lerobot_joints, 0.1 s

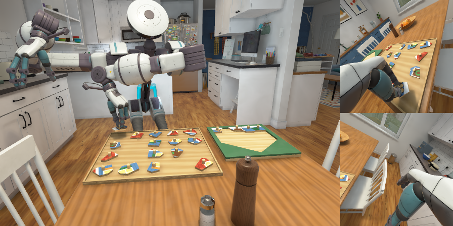R joints 118 100 -56 129 -105 93 -119, 519 -538 313, 0 1 -100, 82 -57 0, 119, tips 21 -14 152, 30 130 154, 6 130 155. L joints 129 -8 -98 109 72 -114 150, 512 -242 80, 1 1 -100, -81 -59 -1, 0, tips 21 -42 153, 25 -70 155, 9 -54 82. Torso joints 292. Base. Camera 1424 -269 407, -91 28 -31, 30 95 -4
{"right_j1.pos": 118.2, "right_j2.pos": 99.6, "right_j3.pos": -55.6, "right_j4.pos": 129.4, "right_j5.pos": -104.9, "right_j6.pos": 93.2, "right_j7.pos": -118.8, "right_grip.pos": 100, "right_thumb_x.pos": 21.3, "right_thumb_y.pos": -13.6, "right_thumb_z.pos": 151.9, "right_index_x.pos": 29.9, "right_index_y.pos": 129.6, "right_index_z.pos": 153.6, "right_middle_x.pos": 5.8, "right_middle_y.pos": 130.3, "right_middle_z.pos": 154.5, "left_j1.pos": 128.6, "left_j2.pos": -7.6, "left_j3.pos": -97.8, "left_j4.pos": 108.9, "left_j5.pos": 72.3, "left_j6.pos": -114.4, "left_j7.pos": 150.0, "left_grip.pos": 0, "left_thumb_x.pos": 21.1, "left_thumb_y.pos": -42.1, "left_thumb_z.pos": 153.2, "left_index_x.pos": 24.5, "left_index_y.pos": -70.5, "left_index_z.pos": 155.3, "left_middle_x.pos": 8.7, "left_middle_y.pos": -54.2, "left_middle_z.pos": 82.5, "t1.pos": 291.5, "forward.pos": 0.0, "left.pos": 0.0, "turn_left.pos": 0.0}

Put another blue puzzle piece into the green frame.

{"right_j1.pos": 118.2, "right_j2.pos": 99.5, "right_j3.pos": -55.5, "right_j4.pos": 129.5, "right_j5.pos": -105.0, "right_j6.pos": 93.4, "right_j7.pos": -118.7, "right_grip.pos": 100, "right_thumb_x.pos": 21.2, "right_thumb_y.pos": -13.5, "right_thumb_z.pos": 151.9, "right_index_x.pos": 30.0, "right_index_y.pos": 129.5, "right_index_z.pos": 153.6, "right_middle_x.pos": 5.7, "right_middle_y.pos": 130.2, "right_middle_z.pos": 154.5, "left_j1.pos": 131.2, "left_j2.pos": 1.3, "left_j3.pos": -99.5, "left_j4.pos": 118.3, "left_j5.pos": 66.6, "left_j6.pos": -107.9, "left_j7.pos": 138.0, "left_grip.pos": 0, "left_thumb_x.pos": 22.2, "left_thumb_y.pos": -47.6, "left_thumb_z.pos": 151.7, "left_index_x.pos": 25.0, "left_index_y.pos": -65.4, "left_index_z.pos": 153.8, "left_middle_x.pos": 8.7, "left_middle_y.pos": -55.2, "left_middle_z.pos": 81.8, "t1.pos": 291.3, "forward.pos": 0.2, "left.pos": 0.1, "turn_left.pos": 0.0}
